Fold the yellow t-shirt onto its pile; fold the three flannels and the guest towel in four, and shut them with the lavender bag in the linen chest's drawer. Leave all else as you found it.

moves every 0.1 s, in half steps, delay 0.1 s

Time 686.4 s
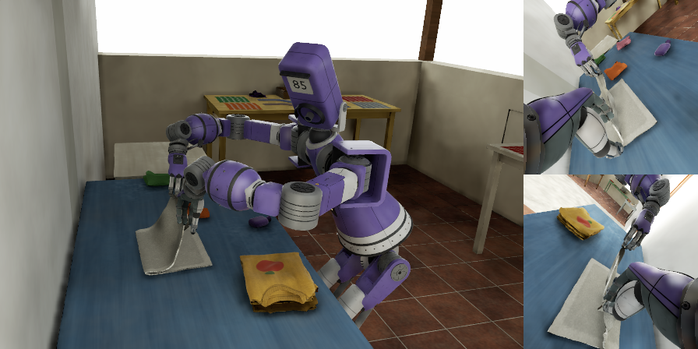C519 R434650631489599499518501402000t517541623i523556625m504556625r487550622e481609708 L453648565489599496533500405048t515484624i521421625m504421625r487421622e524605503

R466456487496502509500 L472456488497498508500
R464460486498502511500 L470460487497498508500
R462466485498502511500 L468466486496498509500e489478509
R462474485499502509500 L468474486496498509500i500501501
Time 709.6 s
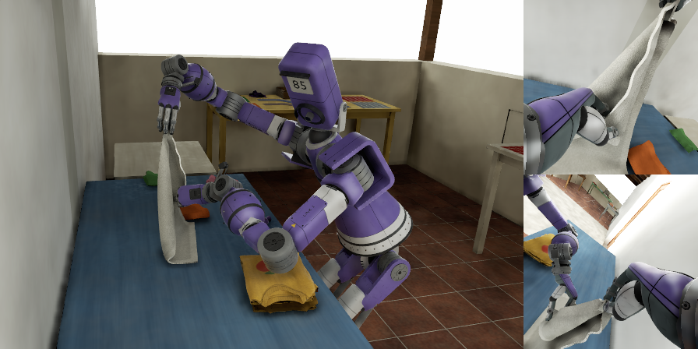C519 R429594624487599491509492401000t517541623i523556625m504556626r487550622e476586694 L444651620478553582597501526000t517458623i522444626m504445624r487449622e516648526

R498502506 L509482453490502501500i497519492m501508497e510464459
R500502507 L509480453488500499500e511464462
R499502509502500501500 L509480453488500499500e510466466
R497500508 L507478457486500500500r500501500
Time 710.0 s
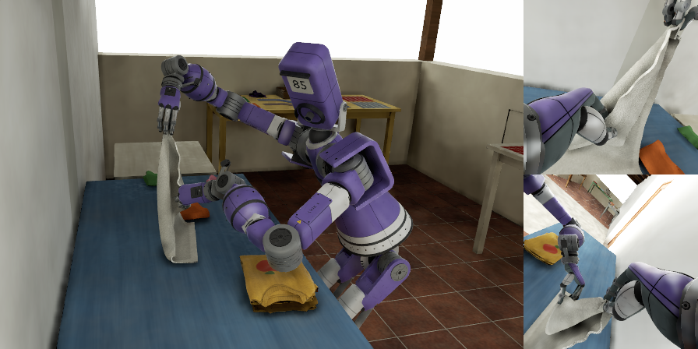C519 R429595625487599491509492401000t517541623i523556625m504556626r487550622e476587695 L446647610478559577597503525000t514458623i516443626m504446625r487450622e519641518

R498502506502498501500 L509478458486500500500t505473487
R498502506 L508474459484500499500
R498502506 L507472461484500499500
R498502506 L504468462481498499500i503521491
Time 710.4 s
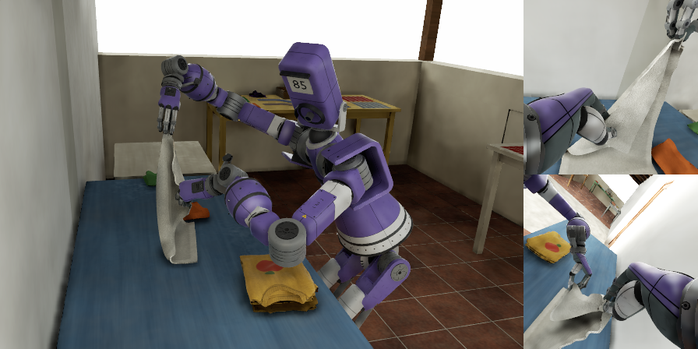C519 R429595626487599492510493401000t517541623i523556625m504556626r487550622e476587695 L447643602478567571597505525000t514458623i516443626m504446625r487450622e520635513

R498502506503498499500 L504468462478498500500
R499502509 L503464463478500500500
R498500506502498501500 L502462465477498499500i494516493m500508496
R498500506502498501500 L499458466474498499500e491446492
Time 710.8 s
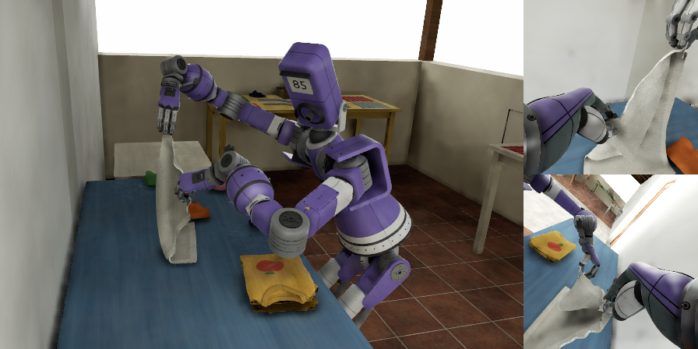C519 R428595628487599493511494401000t517541623i523556625m504556626r487550622e476587695 L448635593477578558596509525000t515455623i525447625m504446625r487451622e520625509

R498502506 L499456468473498501500m501508496e491444496
R498502506503498499500 L498456470473496501500i500518492e488444499
R498502506 L498456474474496499500e487450506
R498504506502498501500 L497456476474496499500
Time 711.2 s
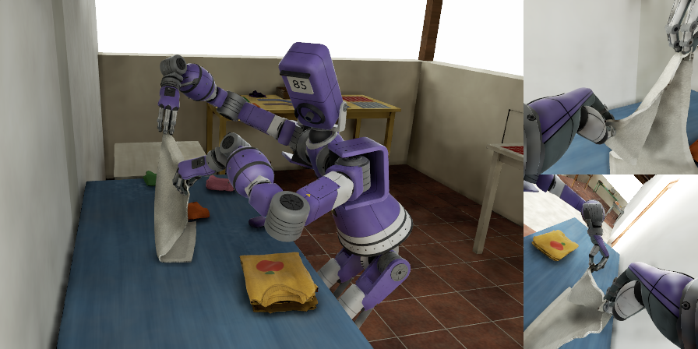C519 R428596629487599494513496401000t517541623i523556625m504556625r487550622e476587695 L447626586476588541596515525000t515455622i526448625m504445625r487451622e517613509

R498502506502498501500 L496454478474496499500i493515493r500501500
R498504506503498499500 L496456481474496499500
R499502504502498501500 L495452482476496501500
R499504504502498501500 L496454485476496501500i500517492m501509496
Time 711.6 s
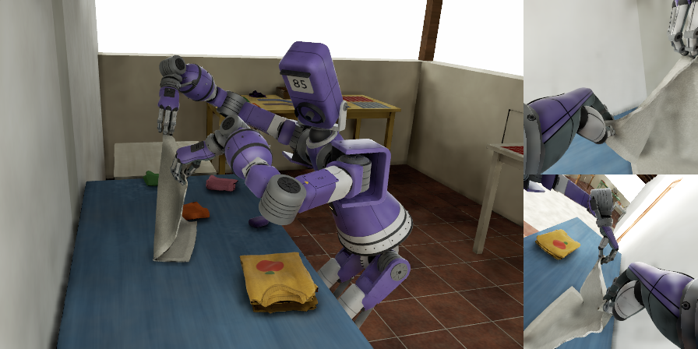C519 R428596630487599495514497401000t517541623i523556625m504556626r487550622e476587695 L446618581474593526595519525000t511454622i519446625m503445625r487451622e515606511

R499504504503498499500 L494454487476494501500i501518492
R498504503503498499500 L494450487476494501500
R498506503502498501500 L493452488476494501500
R499506504502498501500 L492452490477494499500
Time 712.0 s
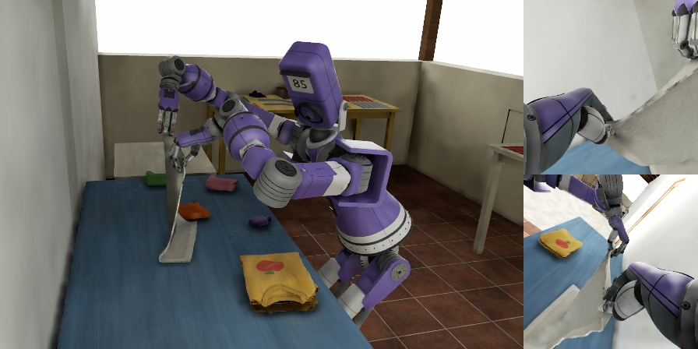C519 R427597631487599496516498401000t517541623i523556625m504556626r487550622e476587695 L445608578473596508594524525000t511454622i518446625m503445625r487451622e512597515

R499504504502498501500 L493458493479494498500e493456522
R498504503 L494468494484496502500
R499502502502500501500 L496478495489498502500
L498486496
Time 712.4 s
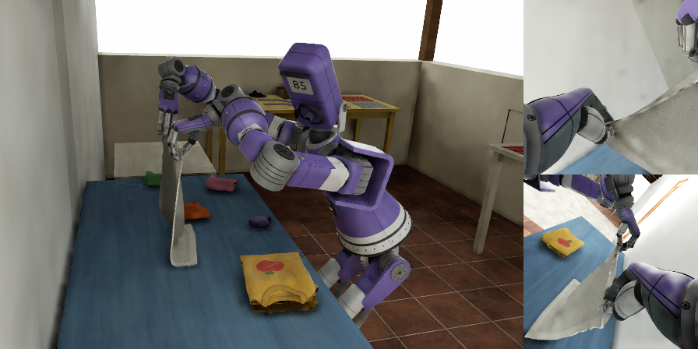C519 R427599632486599497517500401000t517541623i523556625m504557626r487550622e476588695 L444599576473596494593528524000t511454622i519446625m503445625r487451622e510587521

L501496498498498499500
hold
hold
hold
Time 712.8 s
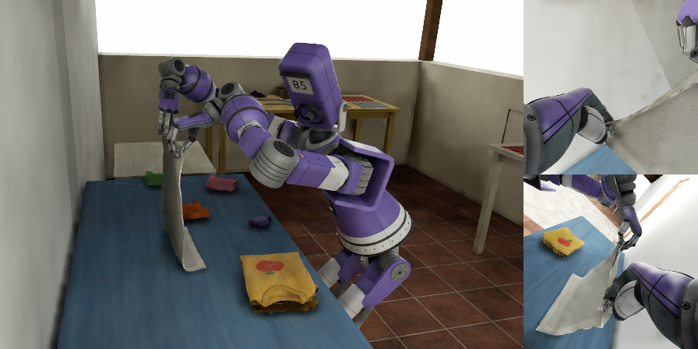C519 R427598632486599497517500401000t517541623i523556625m504557626r487550622e476588695 L444599576474596493593527525000t511454622i519446625m503445625r487451622e509587521

hold
hold
hold
hold
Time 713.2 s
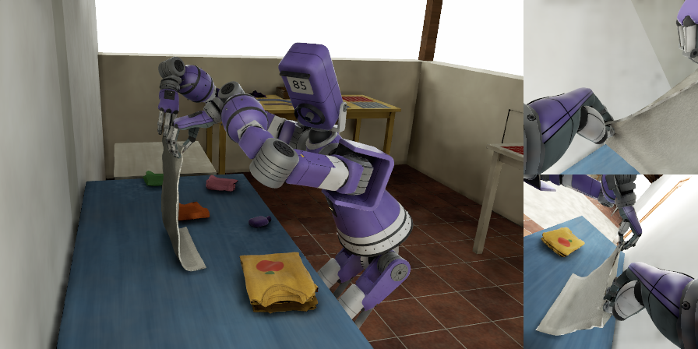C519 R427598632486599497517500401000t517541623i523556625m504557626r487550622e476588695 L444599576474596493593527525000t511454622i519446625m503445625r487451622e509587521

hold
hold
hold
hold
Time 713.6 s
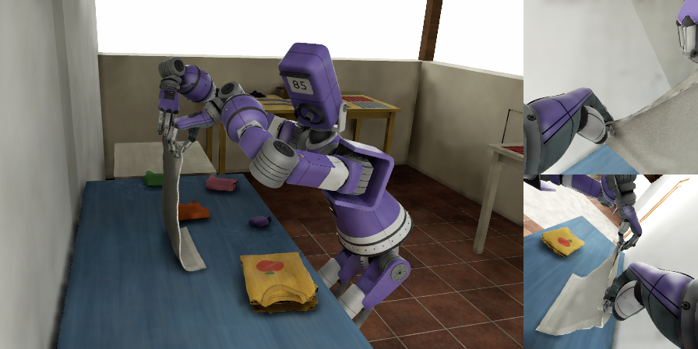C519 R427598632486599497517500401000t517541623i523556625m504557626r487550622e476588695 L444599576473596493593527525000t511454622i519446625m503445625r487451622e509587521

hold
hold
hold
hold
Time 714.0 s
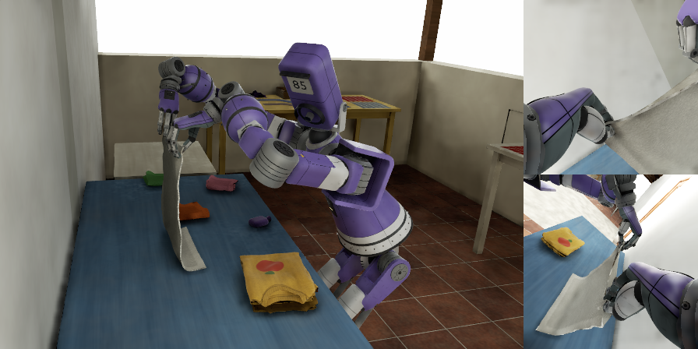C519 R427598632486599497517500401000t517541623i523556625m504557626r487550622e476588695 L444599576473596493593527525000t511454622i519446625m503445625r487451622e509587521

hold
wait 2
R494506501 L493508496
R488514497501498503500 L487514494
R479522491 L481522492501498498500
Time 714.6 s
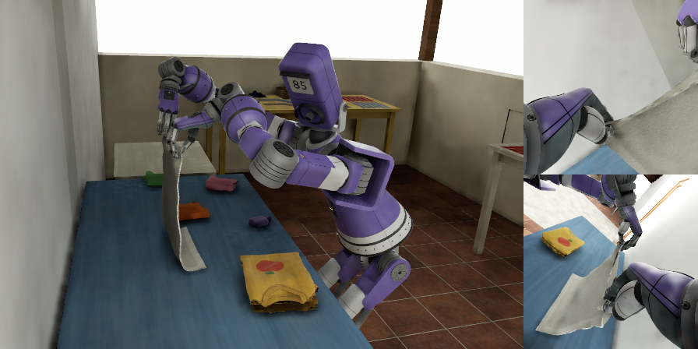C519 R427599631486599497517500401000t517541623i523556625m504557626r487550622e476588695 L443599576473596493593527525000t511454622i519446625m503445625r487451622e509587521

R473526489499498504500e496506492 L478526490501496496500
R470530487500498507500e496508492 L475532491501496496500
R468534486499498509500e492510490 L472534491502498497500
R467536485499498509500 L471538490502498497500
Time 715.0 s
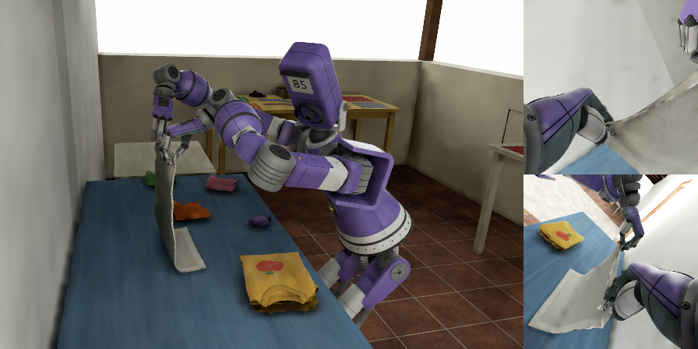C519 R420606628481598497519500402000t517541623i523556625m504557626r487550622e474590692 L438606574476597493593525527000t511454622i519446625m503445625r487451622e508590522

R467538485499498509500 L469538489502496497500
R468536486499500509500 L469538489
R467536488497500508500 L471538490499498497500
R468536486497500508500 L471538490499498497500
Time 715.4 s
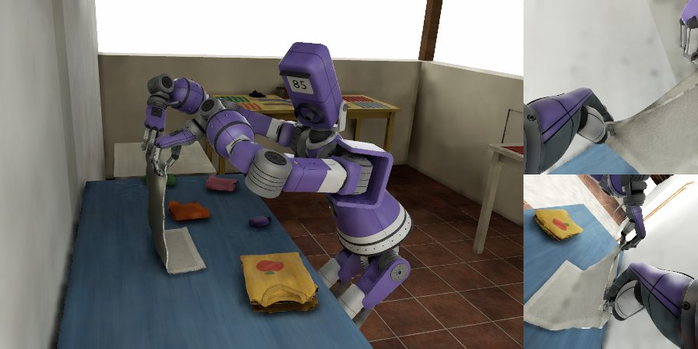C519 R413613625475597495520500402000t517541623i523556625m504557626r487550622e472593689 L431614572479598493593522529000t511454622i519446625m503445625r487451622e506595523

R470538487499500509500 L469538489502498497500
R469538489498500511500 L469538489
R469536489497502512500 L469536489501498498500
R469536489498502513500 L468538491499498497500e492514509
